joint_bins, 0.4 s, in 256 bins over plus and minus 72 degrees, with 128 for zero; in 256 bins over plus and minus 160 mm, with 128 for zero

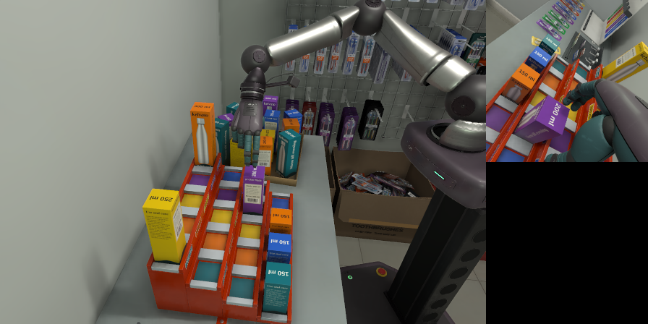R joints 63 69 73 82 -30 60 -71, 567 -99 235, 0 0 -100, 33 94 0, 72, tips 15 3 125, 24 90 126, 7 90 125, -10 40 63, -22 39 57. Torso joints 798. Base. Camera 731 596 721, -16 -80 -59, -98 18 1

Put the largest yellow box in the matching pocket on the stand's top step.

142 131 130 119 126 136 117 189 128 128 128 128 128 128 128 128 128 128 128 129 128 128 129 129 128 128 128
